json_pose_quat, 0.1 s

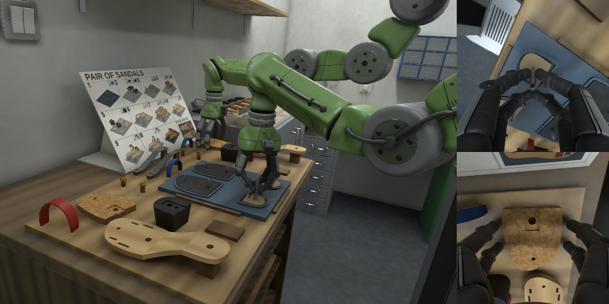R 626 -295 28, 0 0 -100, -5 -100 0, 97, tips 19 -56 147, 18 56 147, -18 56 147, -18 -57 147. L 346 35 58, 0 -2 -100, 87 49 -1, 4, tips 19 10 146, 18 -10 146, -18 -6 146, -18 6 146. Base. Camera 155 671 365, 36 -87 -33, -91 -41 7
{"right": {"position": [0.626, -0.295, 0.028], "rotation": [0.002, -1.000, 0.027, 0.000], "gripper": 0.097, "thumb": [0.019, -0.056, 0.147], "index": [0.018, 0.056, 0.147], "middle": [-0.018, 0.056, 0.147], "ring": [-0.018, -0.057, 0.147]}, "left": {"position": [0.346, 0.035, 0.058], "rotation": [0.003, 0.505, 0.863, -0.008], "gripper": 0.004, "thumb": [0.019, 0.010, 0.146], "index": [0.018, -0.010, 0.146], "middle": [-0.018, -0.006, 0.146], "ring": [-0.018, 0.006, 0.146]}, "base": [0.000, 0.000, 0.000]}

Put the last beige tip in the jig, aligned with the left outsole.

{"right": {"position": [0.626, -0.294, 0.027], "gripper": 0.089, "thumb": [0.019, -0.053, 0.147], "index": [0.018, 0.052, 0.147], "middle": [-0.018, 0.053, 0.147], "ring": [-0.018, -0.053, 0.147]}, "left": {"gripper": 0.005, "index": [0.018, -0.011, 0.146], "middle": [-0.018, -0.007, 0.146], "ring": [-0.018, 0.007, 0.146]}}
